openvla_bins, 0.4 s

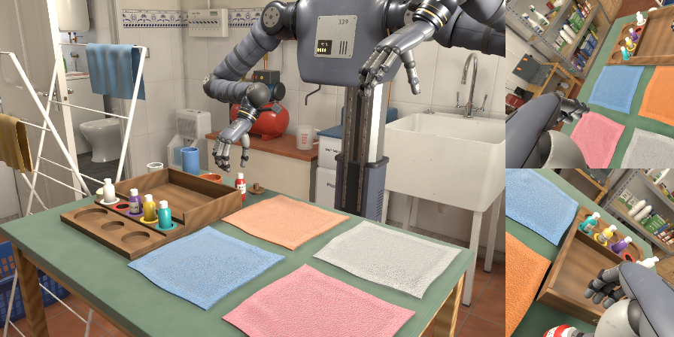R -52 -10 1264, 0 95 31, -76 21 -62, 43, tips 15 18 124, 21 76 126, 4 76 125, -13 77 122, -28 78 110. L 279 -161 878, 1 95 31, 98 -6 16, 96, tips 15 12 123, 21 -106 124, 4 -106 125, -13 -107 122, -28 -104 102. Base. Camera 507, -1 -95 -32

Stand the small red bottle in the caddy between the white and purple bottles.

139 148 148 129 133 129 115 128 128 128 128 128 128 128 128 128 128 128 128 128 128 128 128 128 128 128 128 128 255 128 128 128 128 128 128 128 128 128 128 128 128 128 128 128 128 128 128
